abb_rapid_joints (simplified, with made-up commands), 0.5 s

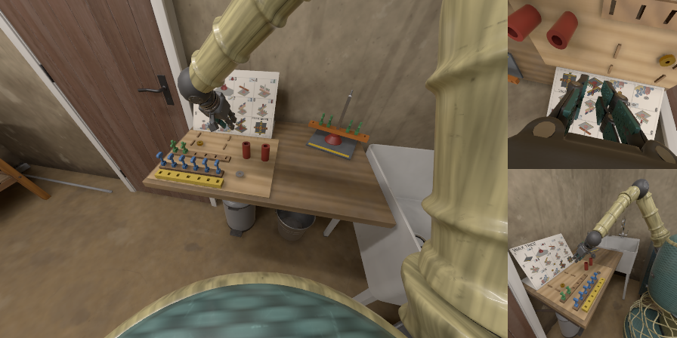R joints 148 0 42 106 -77 -56 110, 747 61 153, 59 -26 -76, 40 92 0, 24. Torso joints 465. Base. Camera 132 -5 478, 72 -4 -69, -6 -100 0
MoveAbsJ [148.0,0.0,42.5,106.2,-77.1,-55.5,109.5], v10, fine, tool0;
g_MoveTo 24.2;
Set_torso [464.6];
Set_base [0.0,0.0,0.0];

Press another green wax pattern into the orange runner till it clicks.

MoveAbsJ [145.1,-8.7,48.4,99.4,-74.6,-57.2,109.0], v300, fine, tool0;
